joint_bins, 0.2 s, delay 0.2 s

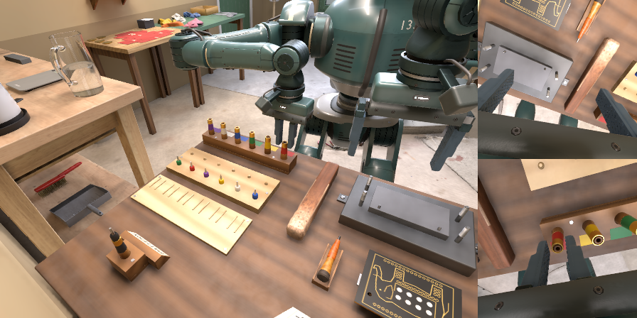R joints 89 51 -85 133 -88 93 94, 325 -164 83, 0 0 -100, -22 -98 0, 23. L joints 106 18 -88 82 -75 98 -114, 479 42 200, 0 0 -100, 0 -100 0, 110. Torso joints 307. Base. Camera 870 -54 455, -72 -32 -61, -37 93 -5

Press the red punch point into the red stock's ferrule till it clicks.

130 128 130 121 132 131 121 48 128 128 128 128 128 128 128 255 128 128 128 128
